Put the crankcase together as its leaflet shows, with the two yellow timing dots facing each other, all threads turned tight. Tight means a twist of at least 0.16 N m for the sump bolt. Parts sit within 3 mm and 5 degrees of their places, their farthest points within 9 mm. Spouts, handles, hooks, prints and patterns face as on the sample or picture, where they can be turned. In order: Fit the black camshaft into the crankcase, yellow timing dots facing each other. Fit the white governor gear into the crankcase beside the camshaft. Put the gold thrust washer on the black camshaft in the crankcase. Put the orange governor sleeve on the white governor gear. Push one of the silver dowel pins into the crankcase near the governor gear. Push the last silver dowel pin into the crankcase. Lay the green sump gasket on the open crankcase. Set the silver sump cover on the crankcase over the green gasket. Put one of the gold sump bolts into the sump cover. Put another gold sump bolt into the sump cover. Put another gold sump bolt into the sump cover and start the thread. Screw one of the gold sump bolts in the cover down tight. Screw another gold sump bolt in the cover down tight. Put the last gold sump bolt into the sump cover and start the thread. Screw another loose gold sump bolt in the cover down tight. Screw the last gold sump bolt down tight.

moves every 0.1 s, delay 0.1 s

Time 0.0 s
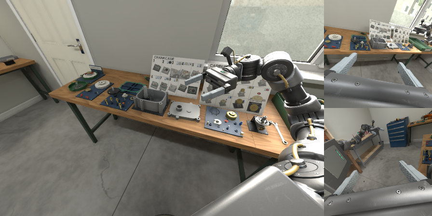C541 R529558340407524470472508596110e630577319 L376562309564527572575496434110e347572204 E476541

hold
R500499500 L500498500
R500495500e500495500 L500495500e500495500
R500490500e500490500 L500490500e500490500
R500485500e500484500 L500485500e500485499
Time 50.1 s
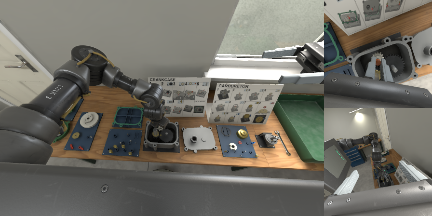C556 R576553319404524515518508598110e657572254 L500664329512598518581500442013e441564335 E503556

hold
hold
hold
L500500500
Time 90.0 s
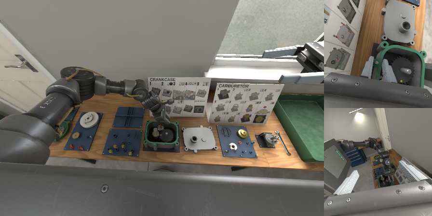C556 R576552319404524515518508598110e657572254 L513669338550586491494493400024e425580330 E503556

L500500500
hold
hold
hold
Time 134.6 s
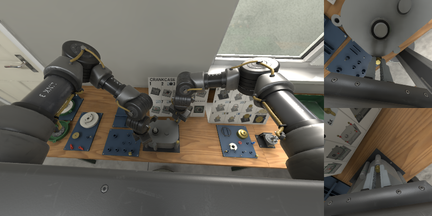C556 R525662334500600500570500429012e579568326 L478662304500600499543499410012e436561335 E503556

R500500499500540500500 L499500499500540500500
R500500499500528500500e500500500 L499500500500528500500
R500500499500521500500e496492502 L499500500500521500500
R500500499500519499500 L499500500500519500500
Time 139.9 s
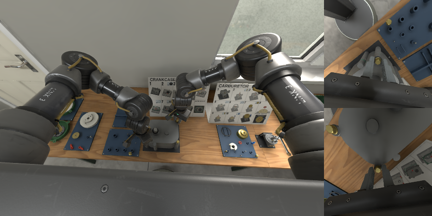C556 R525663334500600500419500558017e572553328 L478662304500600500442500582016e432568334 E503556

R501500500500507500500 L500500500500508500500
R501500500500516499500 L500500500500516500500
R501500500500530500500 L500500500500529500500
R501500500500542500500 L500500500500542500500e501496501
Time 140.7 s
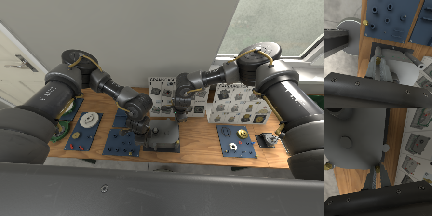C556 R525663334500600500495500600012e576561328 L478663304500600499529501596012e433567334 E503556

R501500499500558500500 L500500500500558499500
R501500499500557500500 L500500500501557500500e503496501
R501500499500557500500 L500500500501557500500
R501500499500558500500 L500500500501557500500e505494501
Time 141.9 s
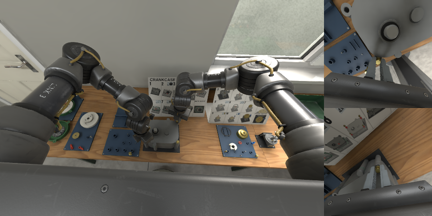C556 R525663334500600501589500454012e579568326 L478663304500600499568499427012e435562335 E503556

R500500499499518500500 L499500500500518500500
R500500499500518500500 L499500500500518500500
R500500499500519500500 L499500500500519500500
R500500499500519500500e499496501 L499500500500519500500e502496500
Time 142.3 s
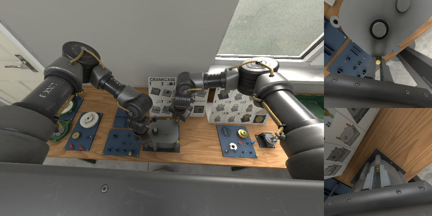C556 R525663334500600500573500431012e579569326 L478663304500600499546499411012e435562335 E503556

R500500499500518500500 L499500500500519500500
R500500499500518500500e498496501 L499500500500519500500
R499500499500519500500 L499500500500519499500
R499500499500527500500 L499500500501527499500
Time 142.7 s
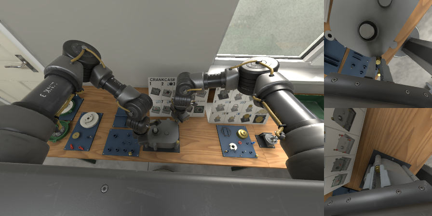C556 R525663334500600500549500413012e579568326 L478663304500600499516499401012e436561335 E503556

R499500499500541500500e500500500 L499500500501541500500
R499500499500552500500 L499500500501552500500
R499500499500557500500e500498500 L499500500500557500500e505494501
R499500499500557500500e500499500 L499500500500557500500
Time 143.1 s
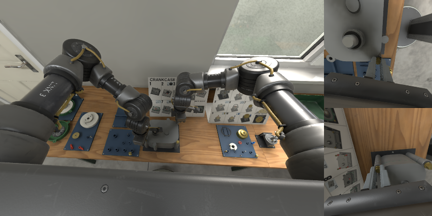C556 R525663334500600500489500401012e579569326 L478663304501600499457500410012e437559335 E503556

R499500500500557500500e500499500 L499500500501558500500
R499500500500548500500e499496501 L499500500501548500500
R500500500500531500500 L500500500500531500500
R500500500500520500500 L500500500500519500500
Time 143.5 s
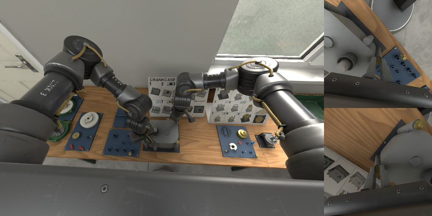C556 R525663334500600500426500433012e579568327 L478663304501600500408500461012e438557336 E503556

R500500500500515500500 L500500500500515500500
R500500500500514500500 L500500500500514500500
R500500500500514500500 L500500500500514500500
R500500500500511500500 L500500500500511500500
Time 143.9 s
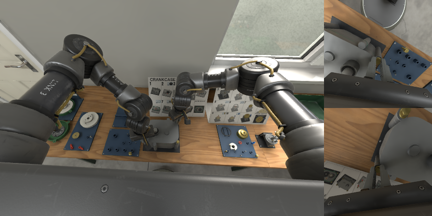C556 R525663334500600500413500451012e579569326 L478663304500600499402500483012e439557335 E503556

R500500500500506500500 L500500500500506500500
hold
hold
R500500500500500500510 L500500500500500500510
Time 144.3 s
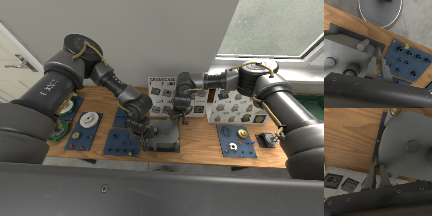C556 R525663334500600500409500458012e580570326 L478663304500600499400500491012e439557335 E503556

R500500500500497500509 L500500500500497500509
R500500500500482500500 L500500500500482500500
R500500500500465500500e497490502 L500500500500465500500
R499499500500452500500 L499500500500452500500
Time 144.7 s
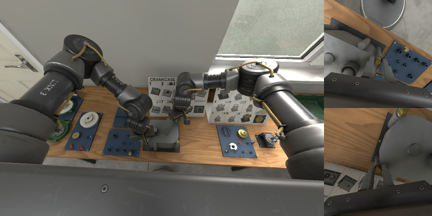C556 R525663334500600500418500443021e579569326 L478663304500600499403500474021e439557335 E503556

R500499500500446500500 L499500500500446500500e497502500
R500500500500442500500 L500500499500442500500
R500500500500441500500 L501500500500442500500
R500500500500442500500e492484503 L500500500500442500500
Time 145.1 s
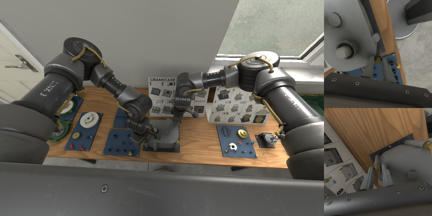C556 R525663334500600500491500400021e577564327 L478663304501600500458500409021e437560335 E503556

R500499500500442500500 L500500500500441500500
R500499499500441500500 L499500499499441500500e497502500
R500500499500441500500 L500500499499442500500
R500500500500442500500 L500500500500442501500
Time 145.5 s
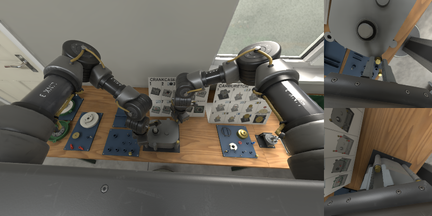C556 R525663334500600500569500428021e574557328 L478663304501600499540499409021e436561335 E503556

R500500500499443500500 L501500500500442501500
R500499500500442500500e498493500 L500500500500441500500
R500500500500442500500e500501500 L500500500500442500500
R500500500500441500500 L499500500500442500500
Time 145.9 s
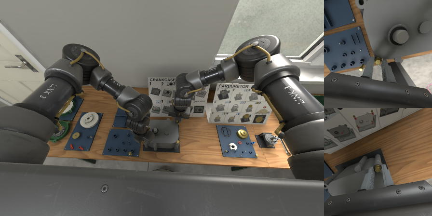C556 R525663334500600500600500502021e572555328 L478663304500600500595499469021e434564335 E503556

R500500500500442500500e501501500 L500500500500442500500e499502500
R500499500500442500500e501501500 L501499500500441500500
R500500499499441500500e502505500 L501500500500441500500
R500500500500442500500 L500500500499442500500
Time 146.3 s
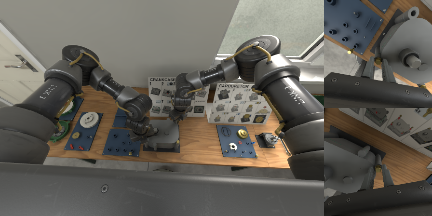C556 R525663334501600500566500576021e572555328 L478663304501600500587499549021e433565335 E503556

R500501500500442500500e501502500 L499500500499442500500
R500499500500442500500 L500499500500442501500
R500500500499441500500e503501499 L500500499500441501500
R500499500500442500500 L500500499500442500500
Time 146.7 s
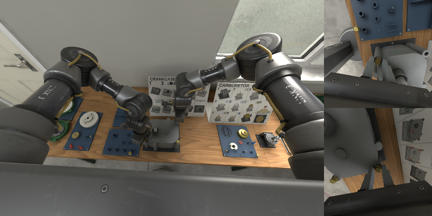C556 R525663334500600500488500599021e572554328 L478662304500600500521500598021e433567334 E503556

R501501499500443500500e500501500 L500501500500443500500
R500501499500447500500 L500501499500448500500
R500499500499455500500 L500499500500456500500
R500499501500473500500 L500499500500473500500e498499501
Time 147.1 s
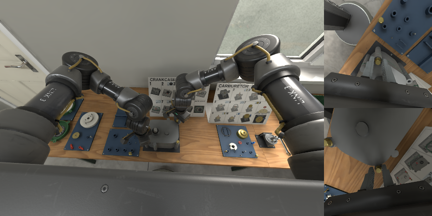C556 R525663334500600500428500569021e572554328 L478663304500600500456500590021e432569334 E503556

R500500500
L500500500500498500500
hold
L500500500
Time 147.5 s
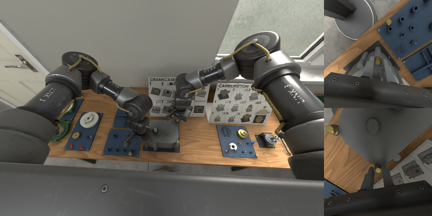C556 R525663334500600500418500557021e571552329 L478663304500600500441500581021e431569334 E503556

R500500500499501500479 L500500500500501500479
R500500500500502500500 L500500500500503500500
R500500500500504500500 L500500500500505500500
R500500499500507500500 L500500499500507500500
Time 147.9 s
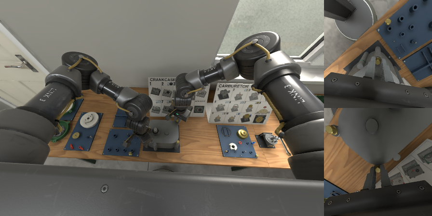C556 R525663334500600500420500560012e571553329 L478663304500600500445500583012e431569334 E503556

R500500499500516500500 L500500500500516500500
R500500499500530500500 L500499500500530500500
R500500499500542500500 L500500500500542500500
R500500499500551500500 L500500500500551500500e504494501
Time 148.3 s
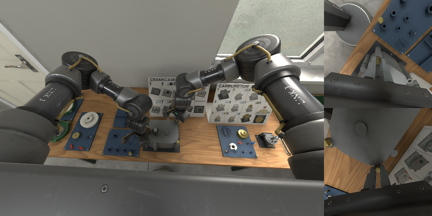C556 R525663334500600500448500586012e573556328 L478663304500600499480501598012e431569334 E503556

R500500499500556500500 L500500500500555500500
R500500499500557500500 L500500500501556500500
R500500499500558500500 L500500500501557499500
R500500499500557500500 L500500500500557499500e502493501
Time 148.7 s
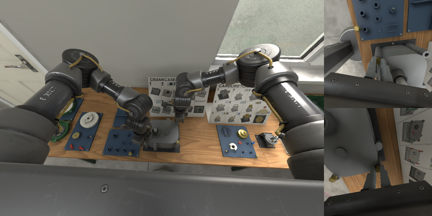C556 R525663334500600500516500599012e575560328 L478663304500600500548500587012e433567334 E503556

R500500499500557500500 L500500500500557500500
R500500499500557500500 L500500500501557500500
R500500499500557500500 L500500500501557500500
R500500499500558500500 L500500499501558500500
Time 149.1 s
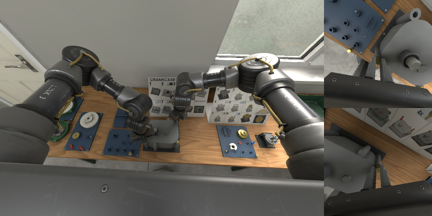C556 R525663334500600500583500555012e578566327 L478663304500600499597500524012e433565334 E503556

R500500499500557500500e499502500 L500500499501557500500
R500500499500557500500 L500500499500557500500
R500500499500549499500e500501500 L500500499500549500500e502494501
R500500499500534499500e497496501 L499500499500534500500
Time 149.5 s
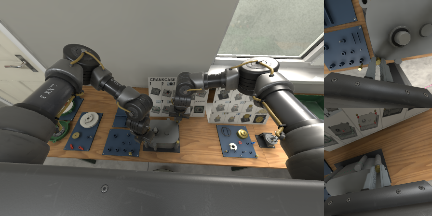C556 R525663334500600500595500470012e580569326 L478663304500600500580500440012e435563335 E503556

R500500499500523500500 L499500500500524500500
R500500499500519500500 L499500500500520500500
R500500499500519500500 L499500500500519500500
R500500499500519500500 L499500500500518500500
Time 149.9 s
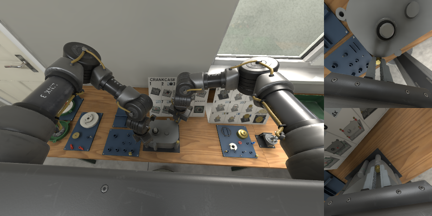C556 R525663334500600500582500442012e579569326 L478663304500600500557500418012e436562335 E503556

R500500499500527500500e500499500 L499500500500527500500
R500500499500542500500e498496501 L499500500500542500500
R500500499500552499500 L499500500500552500500
R500500499500557499500e499499501 L499500500500557500500e503494500
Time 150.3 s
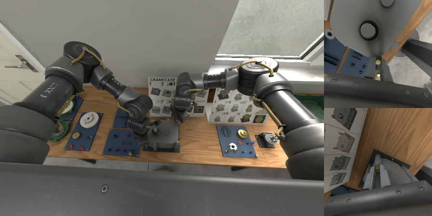C556 R525663334500600500539500408012e579569326 L478663304500600500506500400012e436561335 E503556

R500500499500548500500 L499500500500549500500
R500500499500534500500e500500500 L499500500500534500500
R500500499500524500500 L499500500500523500500
R500500499500520500500 L499500500500519500500
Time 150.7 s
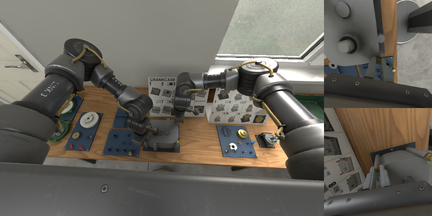C556 R525663334500600500489500401012e579569326 L478663304500600500457500410012e437560335 E503556

R500500499500518500500e499496501 L499500500500519500500
R500500499500518500500 L499500500500519500500
R500500499500527500500e501499500 L499500500500527499500
R500500499500542500500e500501500 L499500500500541499500
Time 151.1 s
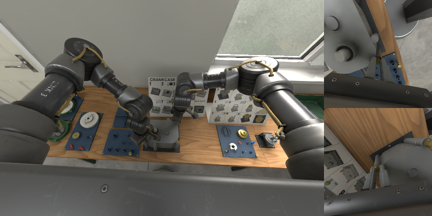C556 R525663334500600500456500410012e579569326 L478663304500600499428500430012e438559335 E503556

R500500499500549500500e500500500 L499500500500549500500
R500500499500547500500 L499500500501548500500
R500500499500535500500e501504499 L499500500501535500500
R500500499500518500500 L500500500501517500500
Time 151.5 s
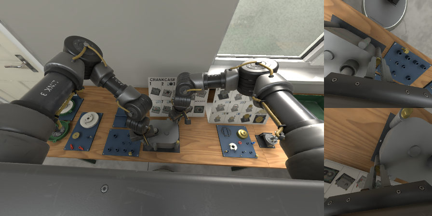C556 R525663334500600500411500454012e579570326 L478663304501600499401501486012e438558335 E503556

L500499500500505500500
hold
hold
R500500499500499500510 L500499500500500500510
R500500499499496500509 L500499500500497500509
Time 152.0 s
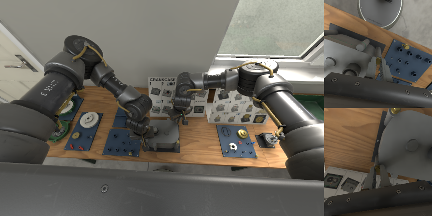C556 R525663334500600500409500458012e579570326 L478663304501600499400501490012e439558335 E503556

R500500499499482500500 L500499500500482500500e501498500
R500500500500466500500 L500499500500466501500
R500500500501452500500 L500500500500453501500
R500500500500445501500e495486503 L500500500500446500500
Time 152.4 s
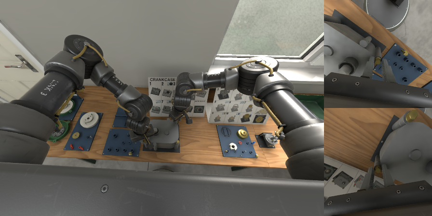C556 R525663334500600500435500424022e579567327 L478663304500600500413500450021e439558335 E503556

R500500500500442500500 L500501500500442500500
R500499501500442500500 L499500500500441500500e496503500
R500499500500442500500 L500500500500442500500
R500499500500442500500 L500500500500442500500
